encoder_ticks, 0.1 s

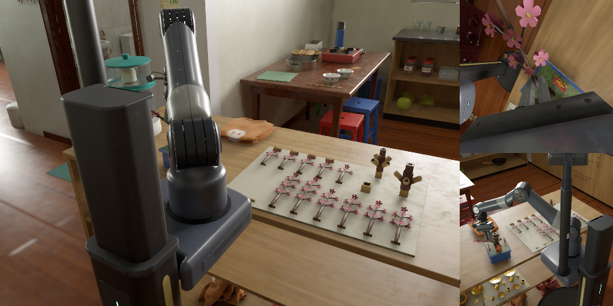R joints -42 57 53 15 84 85, 421 406 964, -36 2 -93, 68 69 -24, 10. Torso joints 543. Base. Camera -543 -474 1449, 76 48 -44, 52 -85 -3
1568,2700,2656,2220,3007,3017,10,543,0,0,2048

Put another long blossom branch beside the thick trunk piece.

1572,2701,2658,2218,3005,3012,0,543,0,0,2048
